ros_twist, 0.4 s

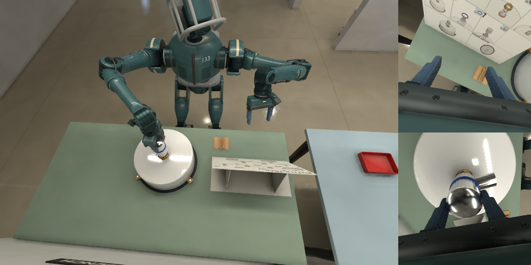R 540 -137 993, 0 -1 -100, -100 5 0, 58. L 410 321 1028, 39 9 -92, 26 -97 2, 83. Base. Camera 881 102 1736, -48 -6 -87, -7 100 -3

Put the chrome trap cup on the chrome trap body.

right_twist: {linear: {x: 0.001, y: 0.000, z: 0.002}, angular: {x: 0.01, y: 0.00, z: -0.90}}
right_gripper: {position: 0.049}
left_twist: {linear: {x: 0.000, y: 0.000, z: 0.000}, angular: {x: 0.00, y: 0.00, z: 0.00}}
left_gripper: {position: 0.083}
cmd_vel: {linear: {x: 0.000, y: 0.000}, angular: {z: 0.000}}
